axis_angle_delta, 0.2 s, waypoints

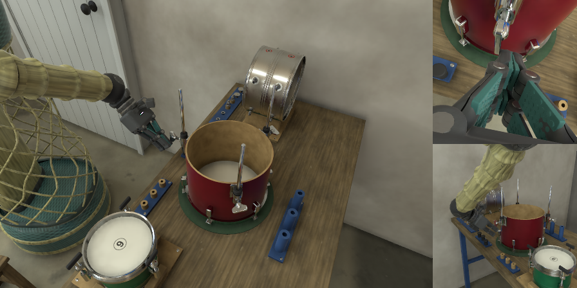R 751 -319 907, 64 -29 -71, -40 -91 1, 0. Base. Camera 904 -972 1556, 2 71 -70, 100 0 2

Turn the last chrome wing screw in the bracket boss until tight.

position: 1.0 2.3 -0.2; rotation: 0.51 0.78 0.37 0.1; gripper: 0.0
base: 0.0 0.0 0.0
